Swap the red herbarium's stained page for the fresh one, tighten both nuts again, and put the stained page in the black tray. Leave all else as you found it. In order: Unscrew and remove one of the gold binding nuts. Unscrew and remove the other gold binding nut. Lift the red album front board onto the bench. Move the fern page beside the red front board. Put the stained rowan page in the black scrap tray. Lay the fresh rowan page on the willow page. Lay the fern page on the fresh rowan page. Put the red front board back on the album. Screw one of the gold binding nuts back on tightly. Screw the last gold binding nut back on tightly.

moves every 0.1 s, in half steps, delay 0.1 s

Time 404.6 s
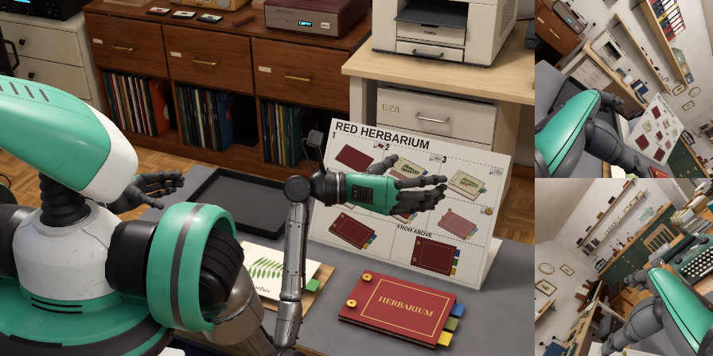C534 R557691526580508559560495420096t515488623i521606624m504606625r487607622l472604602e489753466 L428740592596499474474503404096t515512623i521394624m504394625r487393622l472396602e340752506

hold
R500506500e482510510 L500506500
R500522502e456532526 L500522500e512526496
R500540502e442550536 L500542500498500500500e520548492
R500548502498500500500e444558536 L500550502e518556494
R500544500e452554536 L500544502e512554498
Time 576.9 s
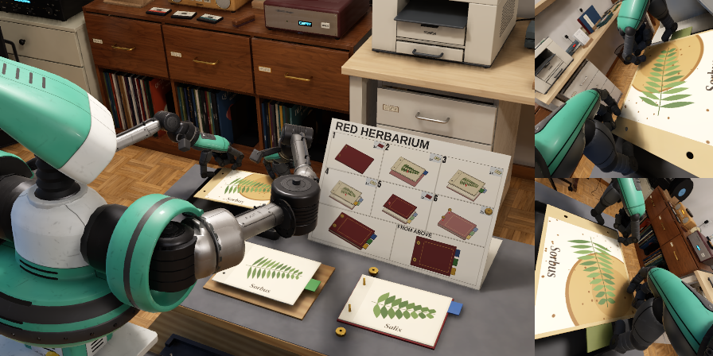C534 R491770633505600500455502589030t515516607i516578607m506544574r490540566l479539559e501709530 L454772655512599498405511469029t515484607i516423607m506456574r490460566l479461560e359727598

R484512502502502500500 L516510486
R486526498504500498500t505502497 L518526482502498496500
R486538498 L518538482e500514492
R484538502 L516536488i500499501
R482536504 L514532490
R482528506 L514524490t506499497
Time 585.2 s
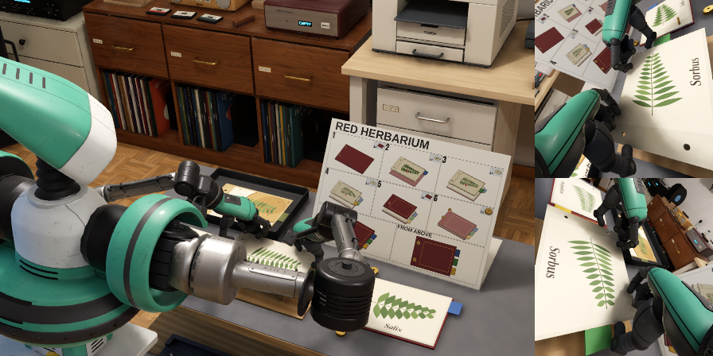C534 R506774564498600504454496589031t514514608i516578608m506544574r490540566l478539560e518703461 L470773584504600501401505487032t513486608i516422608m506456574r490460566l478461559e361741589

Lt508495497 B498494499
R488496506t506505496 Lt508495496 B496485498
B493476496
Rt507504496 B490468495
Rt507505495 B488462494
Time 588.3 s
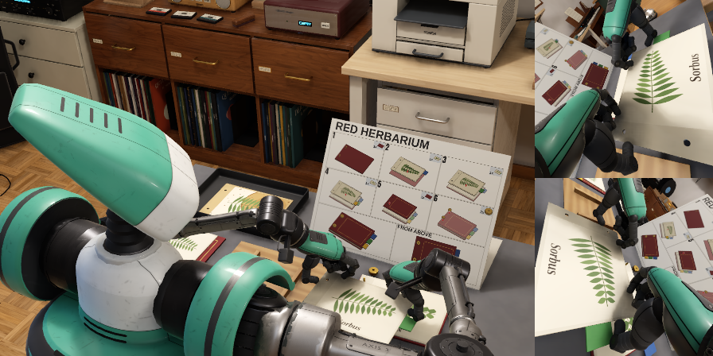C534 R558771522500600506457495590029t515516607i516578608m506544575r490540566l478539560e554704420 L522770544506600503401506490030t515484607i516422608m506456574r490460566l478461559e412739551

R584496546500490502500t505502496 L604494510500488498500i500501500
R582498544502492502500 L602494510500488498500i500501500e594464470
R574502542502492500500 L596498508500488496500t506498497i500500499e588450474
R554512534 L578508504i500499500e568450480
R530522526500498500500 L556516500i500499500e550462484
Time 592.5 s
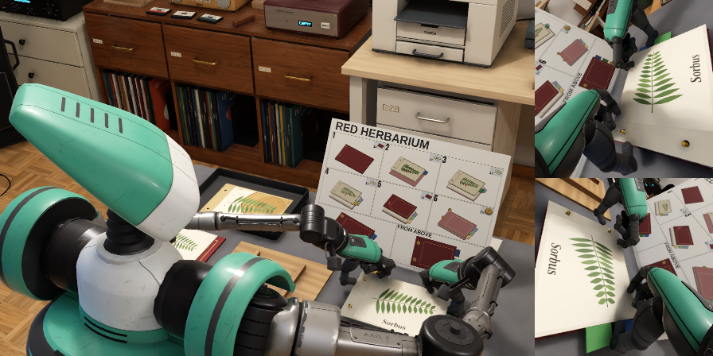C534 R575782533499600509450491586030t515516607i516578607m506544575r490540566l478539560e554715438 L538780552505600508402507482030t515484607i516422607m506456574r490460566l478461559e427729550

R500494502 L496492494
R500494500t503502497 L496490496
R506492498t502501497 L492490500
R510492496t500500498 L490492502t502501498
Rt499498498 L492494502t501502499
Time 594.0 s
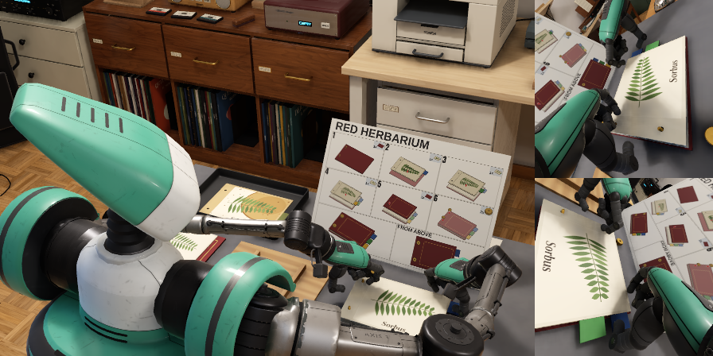C534 R578781532498600510450491586030t516516607i516578608m506544575r490540566l478539560e554715438 L530778542507599508402508481030t516484607i516422607m506456574r490460566l478461559e419732553

L488512474
L494512488
L498510496
hold
hold
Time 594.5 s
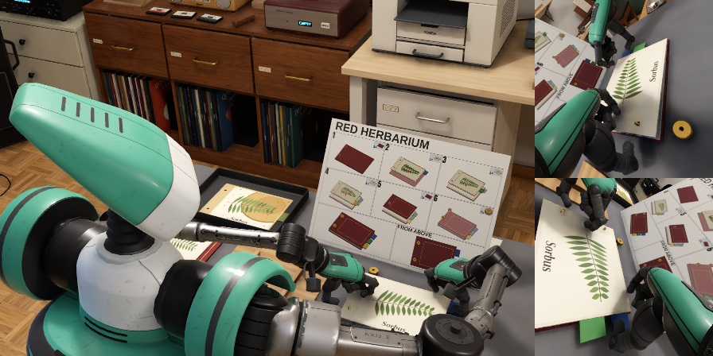C534 R578781532498600510450491586030t516516607i516578608m506544575r490540566l478539560e554715438 L527781538507599508402508481030t516484607i516422607m506456574r490460566l478461559e418734552

Li500500501
hold
L498502502
hold
hold
L498502504i500501501
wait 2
L500504502
hold
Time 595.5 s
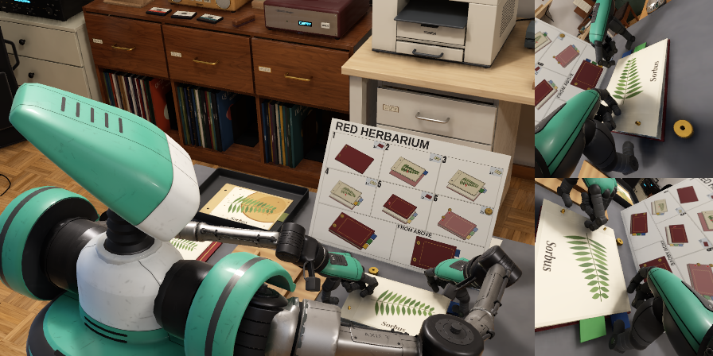C534 R578781532498600510450491586030t516516607i516578608m506544575r490540566l478539560e554715438 L527781538507599507402508481029t516484607i516422608m506456574r490460566l478461559e418734552

hold
Li500500499
hold
hold
L500498498i500499500
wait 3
R500480498 L498478500
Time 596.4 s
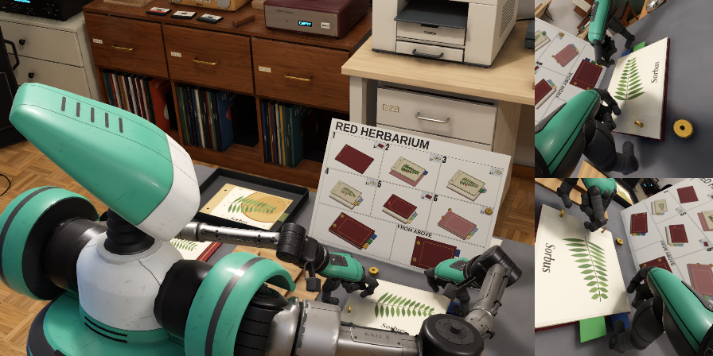C534 R578781532498600510450491586030t516516607i516578608m506544575r490540566l478539560e554715438 L527781538506600508402508481029t516484607i516422607m506456574r490460566l478461559e418734552

R494460500 L494460502
R474450510504500502500e506476486 L476450514500502496500
R448458520506500504500 L450456526500502494500
R422470530508502506500 L424470542498502490500
R406482536508502508500 L410482550498504488500e388492532
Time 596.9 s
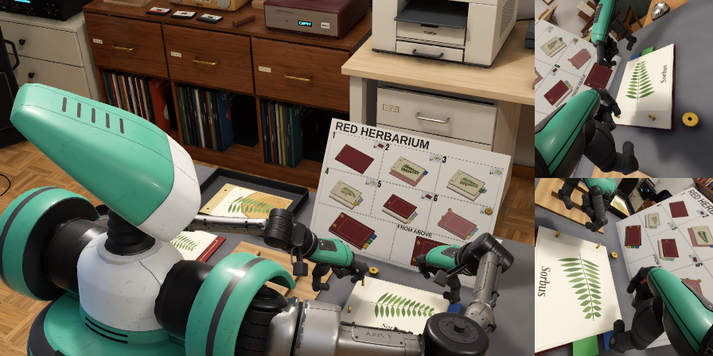C534 R569771536496599513451487586030t516516607i516578608m506544575r490540566l478539560e555711435 L519771543511599507402512482029t516484607i516422607m506456574r490460566l478461559e407732558

R398490538510502508500 L402488554500504488500e378488527
R398490538510502508500 L402488554500504488500e376484517
R398492538512502508500 L402490552498502488500e376480505
R400490540512500508500 L402490554498502488500
R398490540510500508500 L402490554498504488500
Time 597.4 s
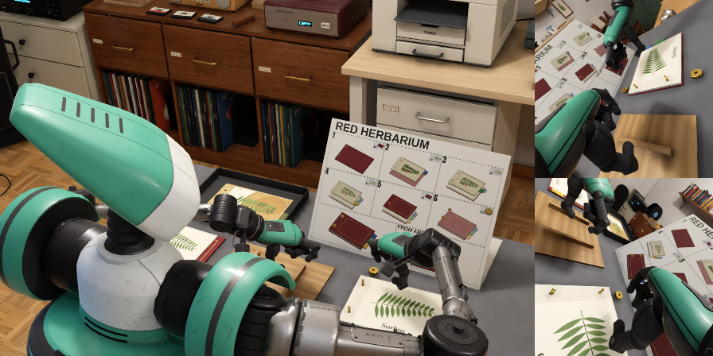C534 R543769547490597522453476585030t516516607i516578608m506544575r490540566l478539560e555712436 L494768557522597507404523485029t516484607i516422607m506456574r490460566l478461559e376728562

R398492538508502506500 L404492554498504488500
R398494540508502506500 L404492556498502490500
R400494542508502506500e498506542 L404494556500502492500
R400498542e496504552 L406496558500502496500
R400498542e492506560 L408500558498502498500
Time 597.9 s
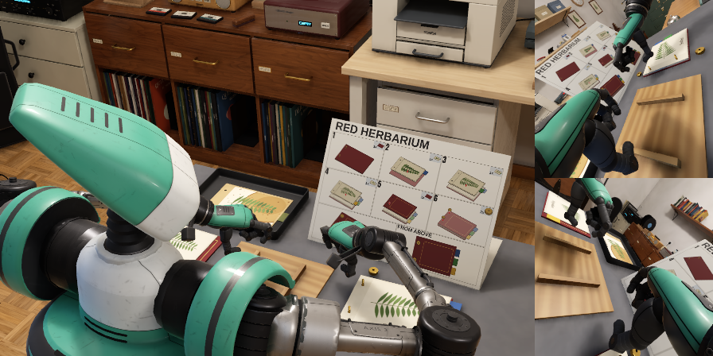C534 R517768559486595528456469584030t516516607i516578608m506544575r490540566l478539560e554714445 L470766572531595506406531487029t516484607i516422607m506456574r490460566l478461559e350716556

R400500544498500500500e486512568 L408502558
R400504544e480516574 L406504558498502504500
R400506546496502498500 L408506560498502508500
R402508546492502496500 L410508560498500510500
R402510548490500494500 L412512558496500512500
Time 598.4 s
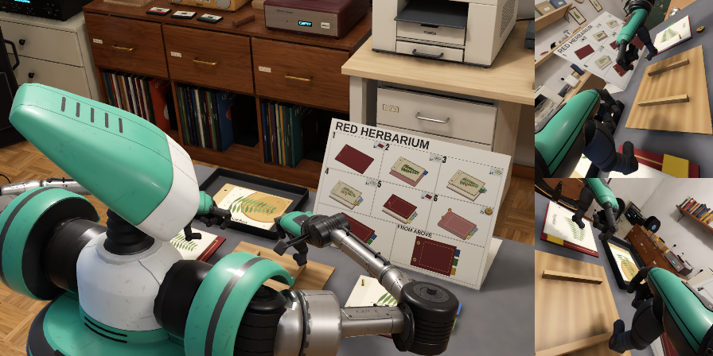C534 R491769571487596524456473585030t516516607i516578608m506544575r490540566l478539560e549719465 L447767587527596504405527488029t516484607i516422607m506456574r490460566l478461559e338706549

R402512548490500494500 L410514558496500514500
R400512550490500494500 L412514560498502514500
R402512550488502492500e430504590 L412514560498500514500
R402512548488500492500e422498588 L412514558498500516500
R402512548488500492500e414496582 L412514560498500516500
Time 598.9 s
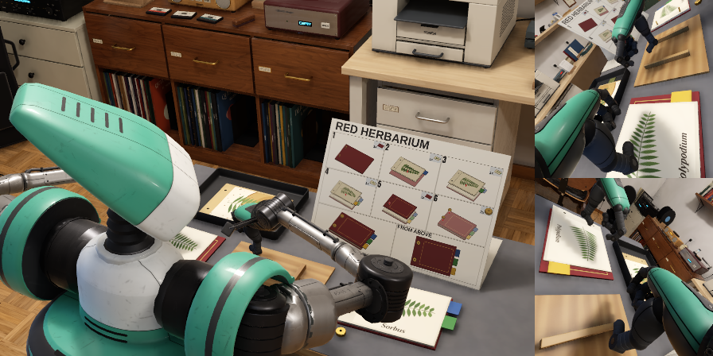C534 R466772583493599514455485588030t516516607i516578608m506544575r490540566l478539560e532722488 L424771603515599502402516487029t516484607i516422607m506456574r490460566l478461559e335704546

R402514548488500494500e406496576 L414512558498500514500
R408512546490500494500 L418512556498500514500
R426510538492500494500 L432510546498500512500
R446508526494500494500 L450508532500500510500
R472504514 L474504516500500506500
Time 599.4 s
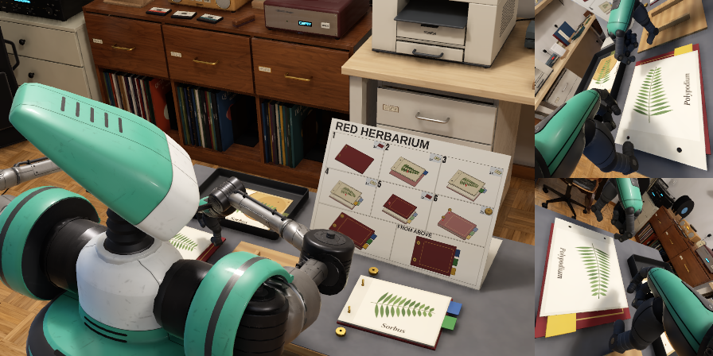C534 R446776594498600504454495589030t516516607i516578608m506544575r490540566l478539560e510720504 L405774616505600500401505487029t516484607i516422607m506456574r490460566l478461559e336705547

R490500504
hold
hold
R500514498498504502500 L500512500
R500526496498506502500 L500524498500502500500
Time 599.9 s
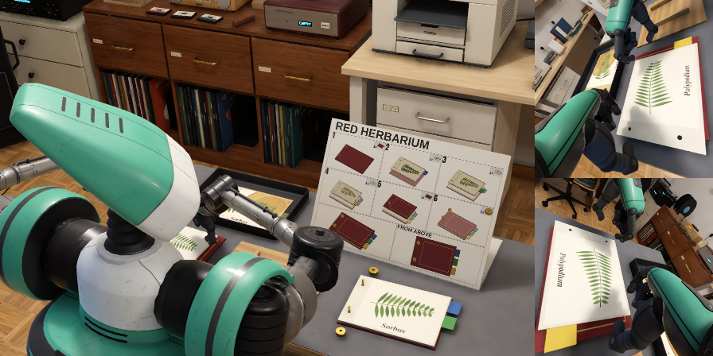C534 R444777594498600504455496589030t516516607i516578608m506544575r490540566l478539560e508721504 L404775617504600500401504487029t516484607i516422607m506456574r490460566l478461559e337705548

R500532494498506502500 L502532498
R500526496 L502528498500502500500
R500522498 L502522498500502500500
R500516498 L500518498
R500514500 L498514500
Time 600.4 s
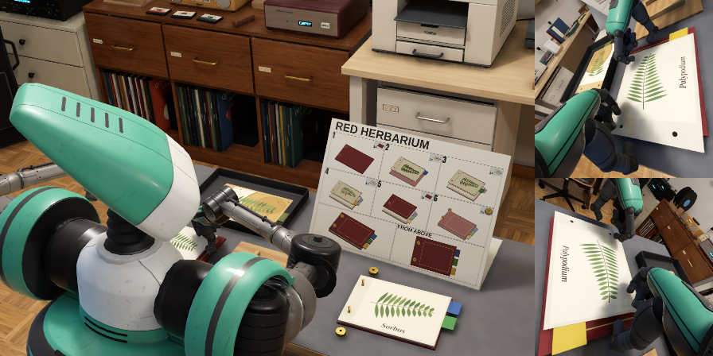C534 R444783593497600503457496590030t516516607i516578608m506544575r490540566l478539560e507724504 L404782616504600500401504489029t516484607i516422607m506456574r490460566l478461559e338708549

R500512500 L498512500
R500508500 L500508500
hold
hold
R496504502 L506502496
R490504504t499500499 L512500494
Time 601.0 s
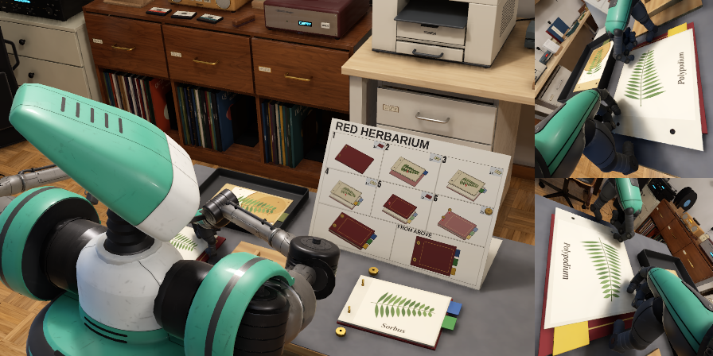C534 R444785593497600503457496590030t516516607i516578607m506544575r490540566l478539560e507725504 L404783616504600500401504489029t516484607i516422607m506456574r490460566l478461559e338708549

R482504508 L518500490
R478504510 L520500490i499500501
R482502508 L516500492
hold
R490500506t504503499 L512500498t504498499
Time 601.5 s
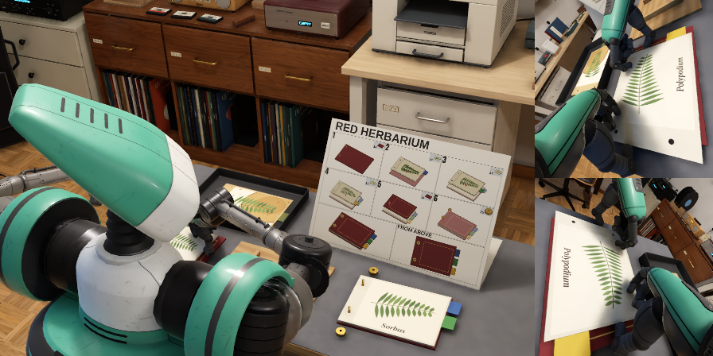C534 R442784595498600503457497590032t512514607i516578607m506544575r490540566l478539560e503724505 L406783614503600501401503489032t512486608i516422608m506456574r490460566l478461559e338708549

R490496504500502502500t505503499 L510496498t505497499
R490490504t506504499 L510488498t506496499
R490482502e500486506 L510480496t507496498i500500499
R490472502t507505498 L510472496t507495497
R490466500t507505497 L510470494
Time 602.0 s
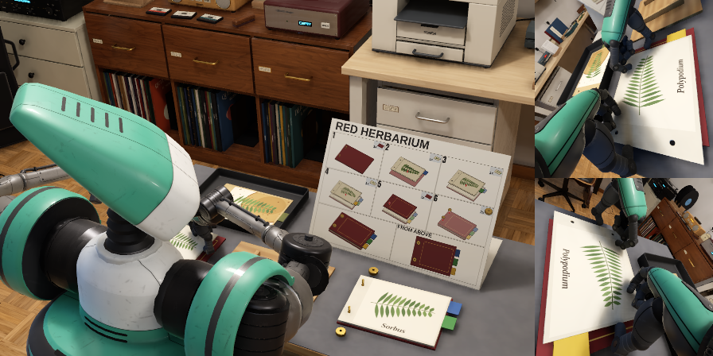C534 R442783595498600502457497590032t513513609i516578607m506544575r490540566l478539560e504722505 L407781615503600500401503489032t513487608i516422608m506456574r490460566l478461559e338707548

R488466500t507506496 L510470494t507494496
R488468500t507506496 L512474494
Rt507506496 L512482494
R486488502t508506496 L514492494t507495496
R484492502t508505495 Lt507495496
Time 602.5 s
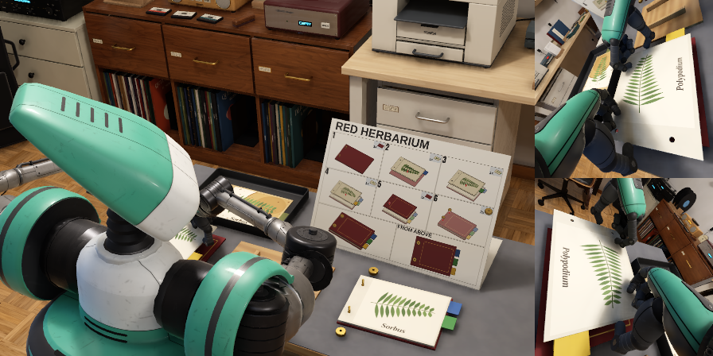C534 R442778595498600502457497590030t514515608i516578607m506544575r490540566l478539560e506721506 L406775615503600501401503490030t514485608i516422607m506456574r490460566l478461559e337705548

Rt508505495
R484488500 L518494492t507495495
R492474496502500500500 L526480486500498496500
R506458488504500498500t508504495 L542466480500498494500t508495495
R536462474 L570470464
